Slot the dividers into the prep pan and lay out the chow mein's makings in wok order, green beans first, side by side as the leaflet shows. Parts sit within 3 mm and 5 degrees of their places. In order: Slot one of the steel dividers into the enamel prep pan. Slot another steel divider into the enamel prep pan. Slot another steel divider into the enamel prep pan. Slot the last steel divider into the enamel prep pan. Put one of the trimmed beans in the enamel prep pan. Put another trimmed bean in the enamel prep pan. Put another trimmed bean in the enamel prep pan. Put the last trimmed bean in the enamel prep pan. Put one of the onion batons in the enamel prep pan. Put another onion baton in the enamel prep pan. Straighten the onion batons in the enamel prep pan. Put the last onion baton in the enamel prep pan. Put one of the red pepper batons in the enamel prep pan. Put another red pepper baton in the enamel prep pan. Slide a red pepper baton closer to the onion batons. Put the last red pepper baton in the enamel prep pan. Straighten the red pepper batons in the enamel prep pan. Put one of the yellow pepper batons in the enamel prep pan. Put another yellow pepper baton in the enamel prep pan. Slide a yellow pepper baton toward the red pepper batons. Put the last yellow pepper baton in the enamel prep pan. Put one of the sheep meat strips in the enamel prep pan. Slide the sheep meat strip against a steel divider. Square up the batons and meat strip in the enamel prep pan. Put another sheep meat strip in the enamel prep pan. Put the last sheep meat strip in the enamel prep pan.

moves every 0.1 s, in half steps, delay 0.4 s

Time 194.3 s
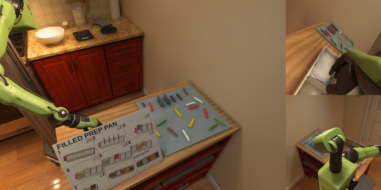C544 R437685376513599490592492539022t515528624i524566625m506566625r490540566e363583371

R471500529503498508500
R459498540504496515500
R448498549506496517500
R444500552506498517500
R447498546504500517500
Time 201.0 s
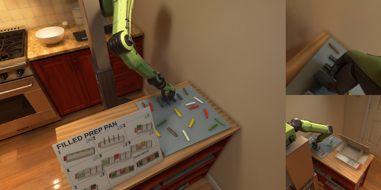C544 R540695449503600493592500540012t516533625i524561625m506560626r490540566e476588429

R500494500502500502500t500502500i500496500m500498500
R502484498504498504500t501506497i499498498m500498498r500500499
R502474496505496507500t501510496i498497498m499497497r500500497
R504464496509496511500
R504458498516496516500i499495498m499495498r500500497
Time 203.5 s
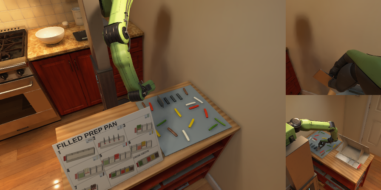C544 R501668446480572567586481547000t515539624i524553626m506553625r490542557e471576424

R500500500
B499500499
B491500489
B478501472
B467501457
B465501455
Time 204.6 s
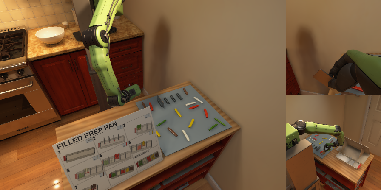C544 R475668434488571569591480536000t515539624i524553626m506553625r490542557e442576417

hold
Rt500508497r500501499
hold
hold
hold
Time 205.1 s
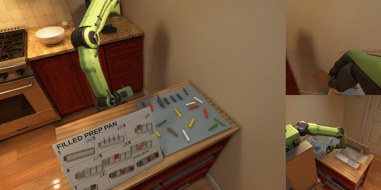C544 R474668434489571569592481534000t515539624i524553626m506553625r490542557e440576416

hold
R491502489496500498500
R483504474492500495500
R476508459487500494500
R470510448481500494500
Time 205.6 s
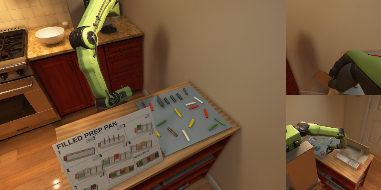C544 R473667434489571569592481534000t514539624i523553625m506553625r490543556e440576416

R459512433475500493500
R450514422469500490500
R447514420465498492500
R448512424464496496500
R453512432466496498500
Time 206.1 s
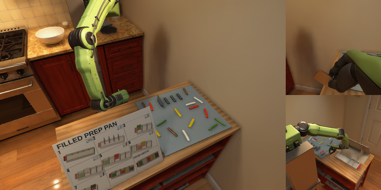C544 R467670423493580560591481536000t514539624i523553625m506553625r490543556e438577417

R458512443470496499500
R465510452474498499500
R472506461478498500500
R479504471484498502500
R484502482490498503500
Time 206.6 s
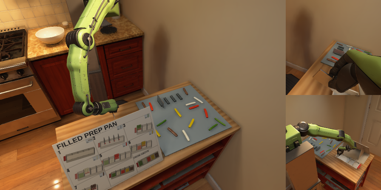C544 R453674401497595532589488544000t514539624i523553625m506553625r490543556e434579419

R493500491494498501500
hold
hold
hold
R503500494498502498500
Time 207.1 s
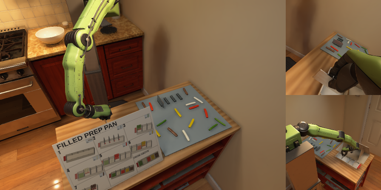C544 R447676392496598517588496547000t514539624i523553625m506553625r490543556e433579419

R506500487496504496500
R506500479495506493500
R509498473493506493500
R509498471491506493500
R507498475491506493500
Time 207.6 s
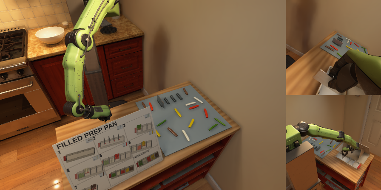C544 R448676391497599515589495546000t514539624i523553625m506553625r490543556e434580420

R504498482494504495500
R503498490496504498500
hold
R500500500
hold
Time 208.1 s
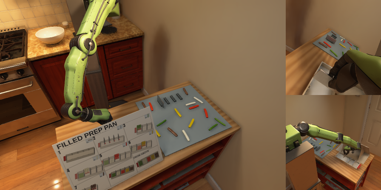C544 R450675384504600508591493541000t514539624i523553625m506553625r490543556e436586422

hold
R498504500
R500518500e500520500
R500534500e500538500
R500542498e502546500
R500540498e500542500
R500530500e500532500
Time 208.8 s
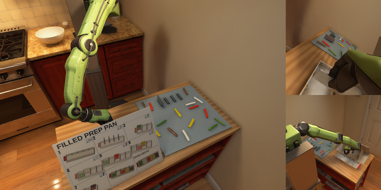C544 R450676383505600507591493540000t514539624i523553625m506553625r490543556e436588422

R500514500e500516500
hold
R500498502
hold
hold
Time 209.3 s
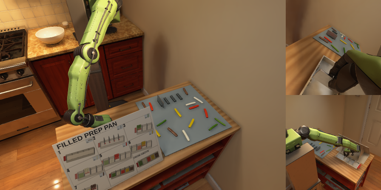C544 R450686383505600508591493540000t514539624i523553625m506553625r490543556e436597422

R498502502498500498500
R498504502496498498500
R500508502496498498500
R500510502496500498500t501508498m500495498
R500508500496502498500
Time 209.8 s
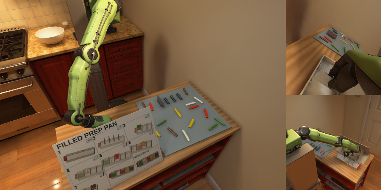C544 R450686383505600507591492541000t514539624i523553625m506553625r490543556e436598422

R502504496496500500500
hold
hold
hold
R500504500
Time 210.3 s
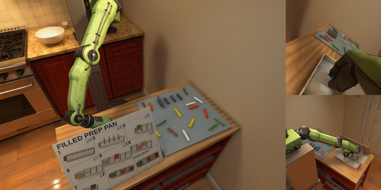C544 R450688383507600504591492541000t514539624i523553625m507553626r490543556e436600423

R500516500e500520502
R500528500e500532502
R500532500e500536502
R500524500e500526500
hold
hold
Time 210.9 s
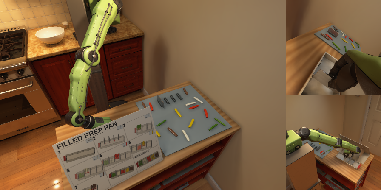C544 R450692383507600504591492541000t515539624i523553625m507553626r490543556e436603423

hold
hold
Rt500507498i499496499m499496498
Rt500503499i500498499m500498499
Rt500499500i500501500m500501500
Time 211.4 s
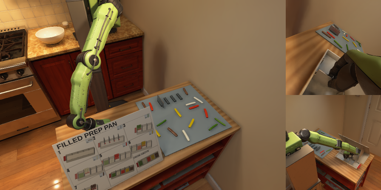C544 R450695383507600504591492541000t515539624i523553625m507553626r490543556e436606423

Rt500498500i500502500m500502500
Rt500497500i500503500m500503500
Rt500496500i500504500m500504500
Rt500490500i500511500m500511500r500498504
Rt500492500r500498506
Rt500495500r500497507
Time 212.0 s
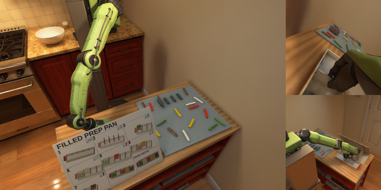C544 R450695383507600504591492541002t515537625i524554626m506555626r490543556e436606423

Rr500499505
Rr500500504
hold
Rr500500502
hold
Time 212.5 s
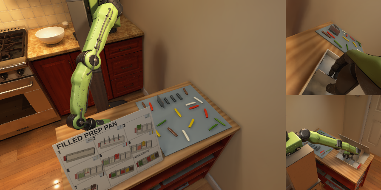C544 R450695383507600504591492541022t515528625i524565625m506566626r490540563e436606423

hold
R500498500
R500486500e500490502
R500470500e500472502
R500456502e500462500
R500446504e502456500
R500444502e502456500
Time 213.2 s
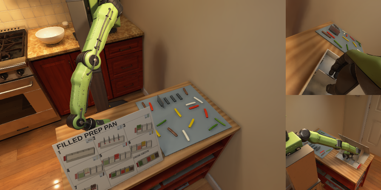C544 R450695383507600504591492541023t515528625i524565626m506566626r490540566e436605423

R500452502e502458500
R502456502498502500500e500458500
R502462504e500460502
R500474504e498466502
hold
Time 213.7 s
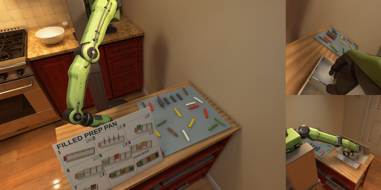C544 R450682382507600504590492542023t515528625i524565626m506566626r490540566e436593423

hold
R500500498
hold
hold
R509500507502498500500
